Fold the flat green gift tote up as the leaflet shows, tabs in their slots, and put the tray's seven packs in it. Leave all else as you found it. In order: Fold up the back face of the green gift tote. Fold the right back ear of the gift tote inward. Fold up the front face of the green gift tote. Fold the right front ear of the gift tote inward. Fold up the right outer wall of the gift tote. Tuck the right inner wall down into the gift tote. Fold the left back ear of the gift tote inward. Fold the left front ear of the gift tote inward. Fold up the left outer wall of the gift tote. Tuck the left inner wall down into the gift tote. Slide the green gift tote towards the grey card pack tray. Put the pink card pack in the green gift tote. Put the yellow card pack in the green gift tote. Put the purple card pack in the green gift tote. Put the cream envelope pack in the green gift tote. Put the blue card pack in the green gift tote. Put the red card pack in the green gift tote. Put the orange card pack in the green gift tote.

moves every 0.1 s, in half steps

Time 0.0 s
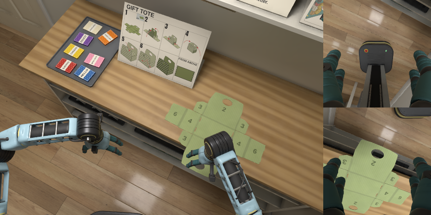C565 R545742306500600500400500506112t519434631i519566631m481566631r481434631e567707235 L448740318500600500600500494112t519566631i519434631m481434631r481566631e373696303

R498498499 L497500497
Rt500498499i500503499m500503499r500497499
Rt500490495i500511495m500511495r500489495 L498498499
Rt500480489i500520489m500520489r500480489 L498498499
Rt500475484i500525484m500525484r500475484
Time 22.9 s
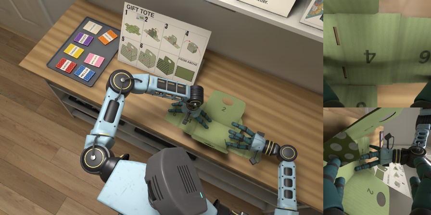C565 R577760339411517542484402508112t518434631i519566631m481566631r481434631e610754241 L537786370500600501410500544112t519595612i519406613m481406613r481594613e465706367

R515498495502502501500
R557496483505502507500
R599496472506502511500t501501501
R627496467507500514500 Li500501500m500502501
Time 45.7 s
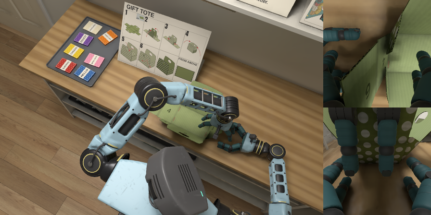C565 R575776344411517543544500590093t519445631i519555631m481555631r481446631e609757246 L564767347500600500410500544112t519570629i519430629m481430629r481570629e493681345

hold
hold
L493482502t500496502i500499500m500504502r500496502
L485470505t500494502i500505502m500507503r500494502
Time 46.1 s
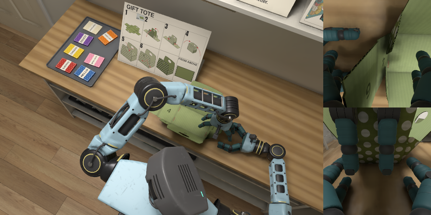C565 R575776344411517543544500590093t519445631i519555631m481555631r481446631e609757246 L563766347500600500410500544112t519568630i519430629m481431630r481569630e493681345

L471486512t500492503i500510504m500511504r500490504
L460516515t500492503i500512505m500512504r500489504
L474542512t500502500i500501501m500498500r500501501
L497550500i500496499m500495498r500504499
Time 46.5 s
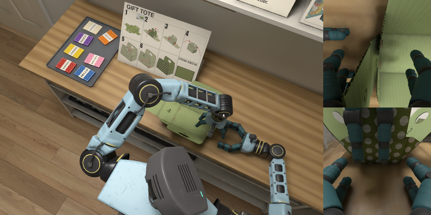C565 R575776344411517543544500590093t519445631i519555631m481555631r481446631e609757246 L559768350500600500410500544109t519563632i519438633m481439633r481562633e489680347

L521536489
L533516481i500497499
L530498481
L524488484
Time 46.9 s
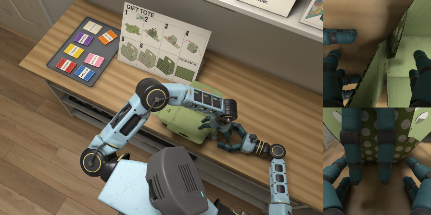C565 R575776344411517543544500590093t519445631i519555631m481555631r481446631e609757246 L564771347499600500410499544112t519566631i519434631m481434631r481566631e494684345

L518482489
L516480490
L511486494
L504492495
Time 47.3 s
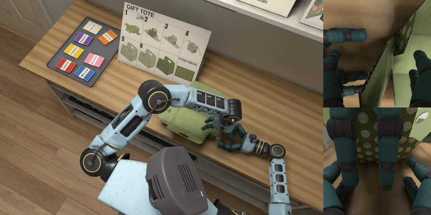C565 R575776344411517543544500590093t519445631i519555631m481555631r481446631e609757246 L567769346500600500410500544112t519566631i519434631m481434631r481566631e496684344

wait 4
L498498499
L498500499
L497506500
L496516499
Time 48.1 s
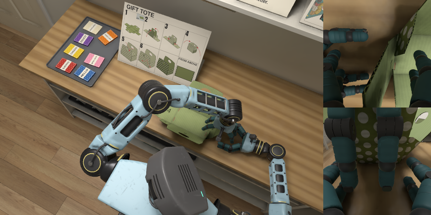C565 R575776344411517543544500590093t519445631i519555631m481555631r481446631e609757246 L567769346500600500410500544112t519566631i519434631m481434631r481566631e496684344

L494522500
L494524500
hold
hold
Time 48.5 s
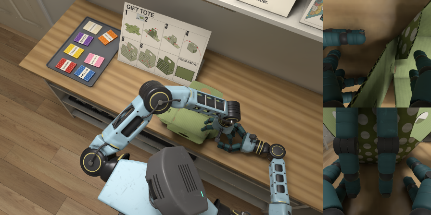C565 R575776344411517543544500590093t519445631i519555631m481555631r481446631e609757246 L567773346500600500410500544112t519566631i519434631m481434631r481566631e497686344

hold
hold
L478498507t500504497i500496497m500496498r500504497
L461492517
L460466518t500503498i500497498r500504498
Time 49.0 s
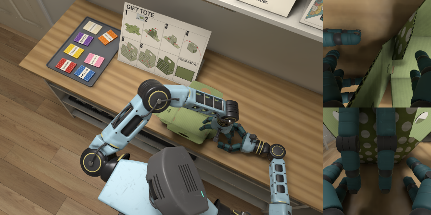C565 R575776344411517543544500590093t519445631i519555631m481555631r481446631e609757246 L564772347500600500410500544112t519569630i519432630m481432630r481568630e495684345

L474442512
L498434499i500499500
L514448491
L516478490
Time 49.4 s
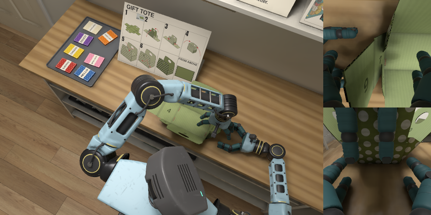C565 R575776344411517543544500590093t519445631i519555631m481555631r481446631e609757246 L562763348500600500410500544112t519570629i519430629m481430629r481570629e491679345

L511506494
L503524497
L498530499
L497522497
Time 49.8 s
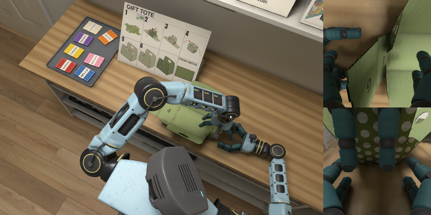C565 R575776344411517543544500590093t519445631i519555631m481555631r481446631e609757246 L564766347500600500410500544112t519570629i519430629m481430629r481570629e493681345

hold
hold
hold
L492482503t500496502i500501500m500504502r500496502
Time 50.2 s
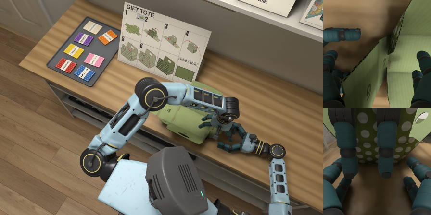C565 R575776344411517543544500590093t519445631i519555631m481555631r481446631e609757246 L564767347500600500410500544112t519570629i519430629m481430629r481570629e493682345

L483470507i500506503r500494503
L468484515t500493502i500511504m500509503r500489504
L459516517t500493503i500513505m500510504r500488504
L474542512t500501500i500500501m500500501r500501500
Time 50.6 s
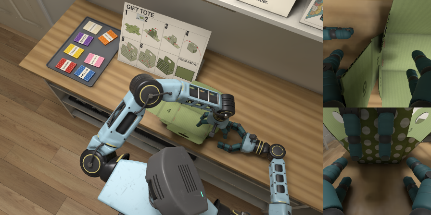C565 R575776344411517543544500590093t519445631i519555631m481555631r481446631e609757246 L559766349500600500410500544106t519562632i519440633m481439632r481560633e490679346

L497552500t500503500i500495499
L521536489m500495498
L531516482i500497499
L530498481i500499499
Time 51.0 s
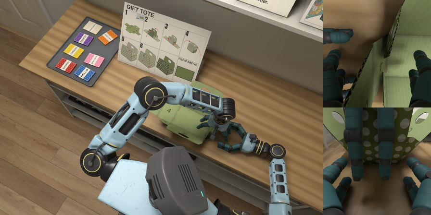C565 R575776344411517543544500590093t519445631i519555631m481555631r481446631e609757246 L563772348499600500410500544112t519566632i519434632m481435631r481566632e493683346

L524488484
L519482487
L516480490
L509484492
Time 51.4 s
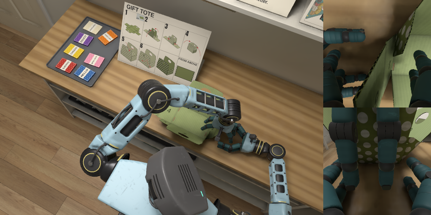C565 R575776344411517543544500590093t519445631i519555631m481555631r481446631e609757246 L566769346500600500410500544112t519566632i519434631m481434631r481566631e496684344

hold
L500496497
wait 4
L497500500
L497508500
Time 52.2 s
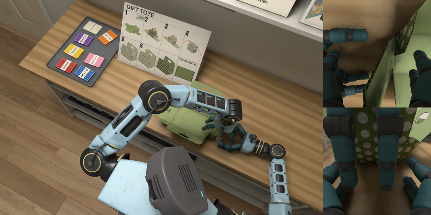C565 R575776344411517543544500590093t519445631i519555631m481555631r481446631e609757246 L567769346500600500410500544112t519566632i519434631m481434631r481566631e496684344

L497516500
L496522499
L494522500
L494516500
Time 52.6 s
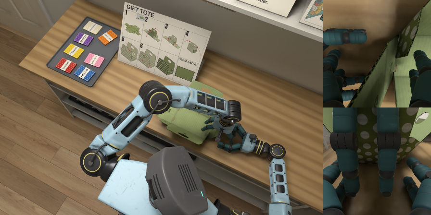C565 R575776344411517543544500590093t519445631i519555631m481555631r481446631e609757246 L567772346500600500410500544112t519566632i519434631m481434631r481566631e497685344

hold
hold
hold
L478498507t500504497i500496498m500496498r500504497
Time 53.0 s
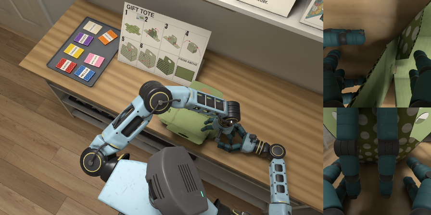C565 R575776344411517543544500590093t519445631i519555631m481555631r481446631e609757246 L567773346500600500410500544112t519566631i519434631m481434631r481566631e497686344

L461492517
L459468517t500503498
L472444510r500502499
L494436500
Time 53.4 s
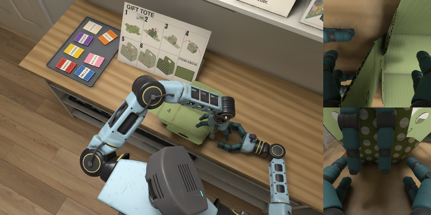C565 R575776344411517543544500590093t519445631i519555631m481555631r481446631e609757246 L561767348500600500410500544112t519570629i519430629m481430629r481570629e491681346

L509446492
L512476492
L508504494
L501524498
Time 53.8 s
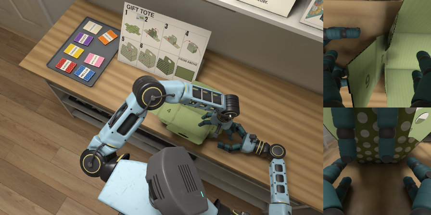C565 R575776344411517543544500590093t519445631i519555631m481555631r481446631e609757246 L563764347500600500410500544112t519570629i519430629m481430629r481570629e492680345

L498530499
L498522499
hold
hold
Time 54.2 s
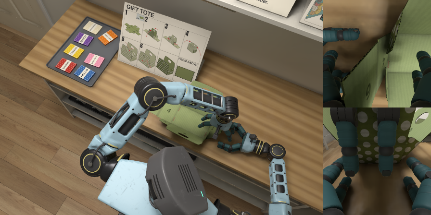C565 R575776344411517543544500590093t519445631i519555631m481555631r481446631e609757246 L563767347500600500410500544112t519570629i519430629m481430629r481570629e493681345

hold
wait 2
L493482502t500498501i500504502m500502501r500498501
L488470505t500494502i500509503m500507503r500492503
L472486510t500493503i500511504m500509504r500490504
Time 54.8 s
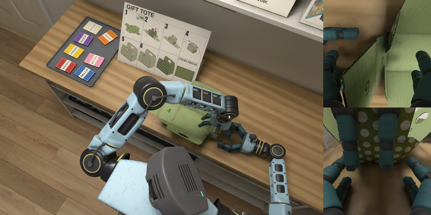C565 R575776344411517543544500590093t519445631i519555631m481555631r481446631e609757246 L563765348500600500410500544112t519568630i519433630m481432630r481568630e492680345

L463516515t500493503i500511504m500510504r500490504
L475542510t500501500i500498499m500499500r500501500
L497550500i500494498
L522536487
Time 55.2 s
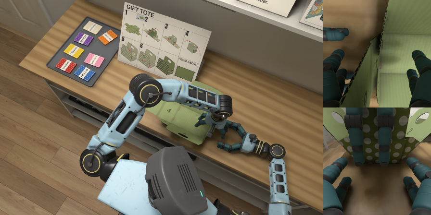C565 R575776344411517543544500590093t519445631i519555631m481555631r481446631e609757246 L559770350500600500410500544111t519565631i519438632m481437632r481563632e490681347

L531516482i500496499
L530498481
L523488486
L519482487
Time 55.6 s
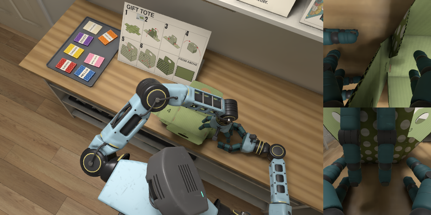C565 R575776344411517543544500590093t519445631i519555631m481555631r481446631e609757246 L564771347499600500410499544112t519566631i519434631m481434631r481565631e495684345

L516480490
L511484494
hold
L500496497
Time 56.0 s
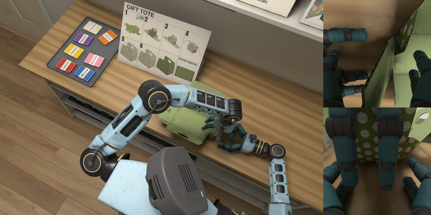C565 R575776344411517543544500590093t519445631i519555631m481555631r481446631e609757246 L567769346500600500410500544112t519566631i519433631m481434631r481565631e496684344

hold
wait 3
L497500500
L497508500
L496516499
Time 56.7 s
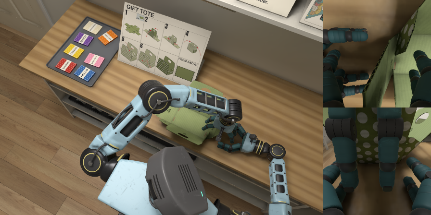C565 R575776344411517543544500590093t519445631i519555631m481555631r481446631e609757246 L567769346500600500410500544112t519566631i519433631m481434631r481565631e496684344

L496522499
L494522500
L494516500
hold
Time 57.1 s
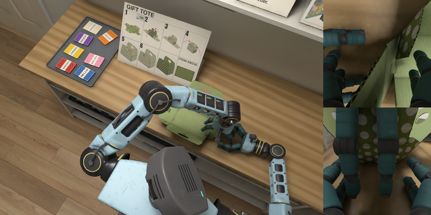C565 R575776344411517543544500590093t519445631i519555631m481555631r481446631e609757246 L567773346500600500410500544112t519566631i519433631m481434631r481565631e497686344

hold
hold
L479498508t500504498i500497498m500496498r500504498
L461492517
L460466518r500504498
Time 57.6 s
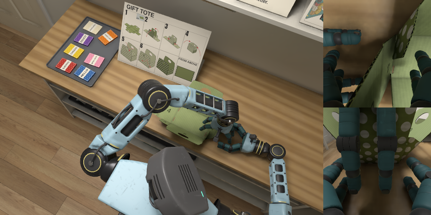C565 R575776344411517543544500590093t519445631i519555631m481555631r481446631e609757246 L564772347500600500410500544112t519569630i519432630m481432630r481568630e495684345

L472444510i500498499
L497436500
L511448491
L514476491
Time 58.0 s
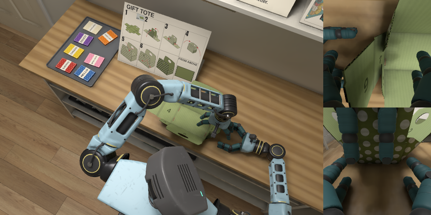C565 R575776344411517543544500590093t519445631i519555631m481555631r481446631e609757246 L562763348500600500410500544112t519570629i519430629m481430629r481570629e491679346

L508504494
L501524498
L498530499
L498522499
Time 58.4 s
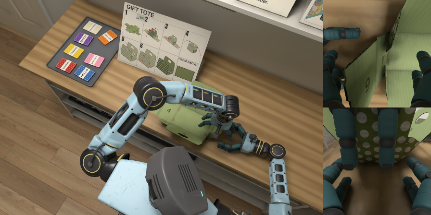C565 R575776344411517543544500590093t519445631i519555631m481555631r481446631e609757246 L564766347500600500410500544112t519570629i519430629m481430629r481570629e493681345

hold
hold
hold
Rt500494500i500507500m500506500r500493500 L494448500
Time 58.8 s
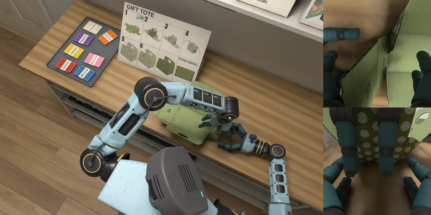C565 R575776344411517543544500590093t519445631i519555631m481555631r481446631e609757246 L564767347500600500410500544112t519570629i519430629m481430629r481570629e493682345

L492398503500504500500
Rt500483496i500517496m500517496r500482496 L485362505
R497498497500502500500t500495500i500505500m500506500r500494500 L472366510500506500500t500503498i500497498m500497498r500503498
R495498493500506500500t500486494i500514494m500515494r500486494 L442404529
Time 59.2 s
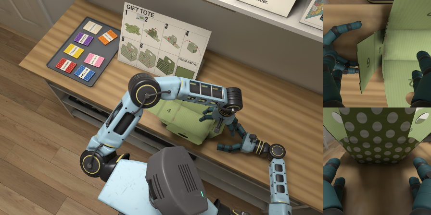C565 R575776344411517543544500590112t519432629i519567630m481567630r481433630e609757246 L562748348500600500411500546112t519570629i519430629m481430629r481570629e487674344

R491498489500512500500t500499500i500502500m500502500r500498500 L410448551t500506496i500494496m500494496r500506496e416462523
R488496487500514500500t500488493i500512493m500512493r500488493 L383488567e399472534
R486496485500516500500t500494496i500507496m500507496r500493496 L370514572t500506496i500494496m500494496r500506496e392484536
R488496484500516500500t500489493i500511493m500511493r500489493 L373542569t500506496i500494496m500494496r500506496
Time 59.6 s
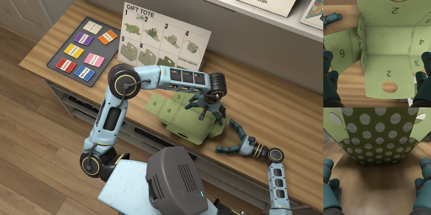C565 R574776343415517550551500586112t519423625i519576626m481576625r481424626e609756240 L545743358501600500412500547112t519576625i519424625m481424625r481576625e471668349

R486496483500516500500t500496497i500505496m500505496r500496496 L378566566t500506496i500493496m500493496r500507496
R488496484500516500500t500492495i500509494m500509494r500491494 L385584562t500507496i500492495m500492495r500508495
R486496485500516500500t500496498i500505497m500505497r500496497 L388594561e420540539
R486496485500516500500t500491494i500510494m500509494r500490494 L390596558t500509495i500491494m500491494r500509494e415566548
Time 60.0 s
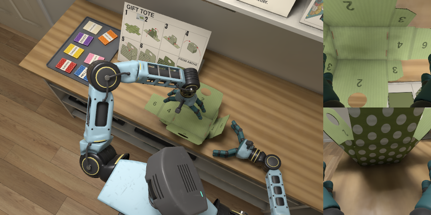C565 R572775340420517558559500581112t519415620i519584620m481584620r481416620e609754233 L526755369501600500412500547112t519584620i519416620m481416620r481584620e456671355

R486496485500516500500m500507496 L397598554t500507495m500492495r500508495e410590551
R488496484500516500500t500492494i500509494m500509494r500491494 L419594541t500507495i500492495m500492495r500508495e428598546
R488496484500514500500m500507495 L447588528502500504500t500505496i500494495m500494495r500506495e458582533
R492498488500510500500r500497497 L471580515e487564524
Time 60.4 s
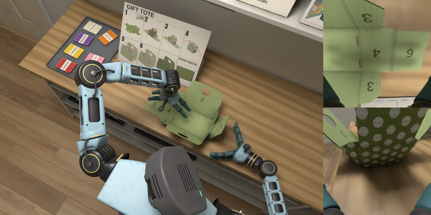C565 R570775338426518565566500575112t519408615i519593614m481593614r481407614e608752226 L511772378500600500412500547112t519593614i519407614m481407614r481593614e443686363

R495498493 L488572505503500505500e503552518
L494560500e509538514
L497546500e509532511
L498538499e508520507
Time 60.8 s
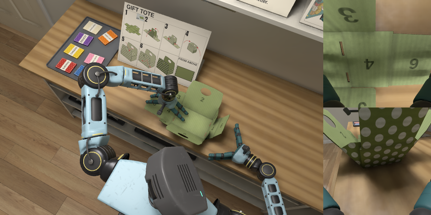C565 R570775337428518567568500573112t519407614i519595613m481594613r481406613e608752225 L510783378497600501412497547112t519595613i519405613m481405613r481592615e444693365

L498532499
L497522497
Lm500502501
Li500502502r500503497
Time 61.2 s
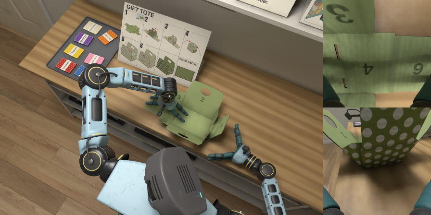C565 R569775337428518567568500573112t519407614i519595613m481594613r481406613e608752225 L510786378499600501412498547112t519595613i519404611m481404611r481592615e444695366

Li500503502m500503502r500504497
hold
Li500503502m500502501r500503497
R482502508 L496512499t500499501
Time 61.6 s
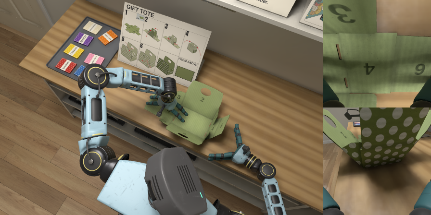C565 R570775337428518567568500573112t519407614i519595613m481594613r481406613e608752225 L510786378500600500412500547112t519596612i519406613m481406613r481596611e443695366

R454508526 Lt500498501
R429514542 Lr500499501
R420516549 Lt500497502r500498501
R440514554 Lr500498502
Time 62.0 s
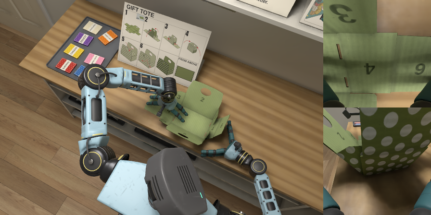C565 R560777343428517567568500573112t519407614i519595613m481594613r481406613e606757231 L510785378500600500412500547112t519594613i519406613m481407614r481596611e443695366

R476508561500498500500 Lm500499499
R500504564501490498500
R505500561500478500500 Lt500501499
R493498550500468500500
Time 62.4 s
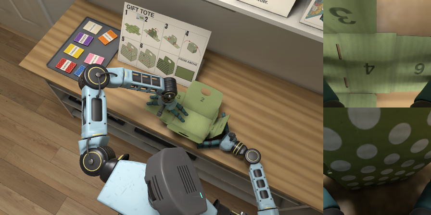C565 R557778353424517563564500577112t519406613i519595613m481594613r481406613e604761243 L510785378499600500412499547112t519593614i519406613m481406613r481595612e444695366

R481496540498462499500 Lt500502498i500501500
R469494526500466497500t499499499e497496577 Li500500499
R457490513
R458488503 Lr500499501
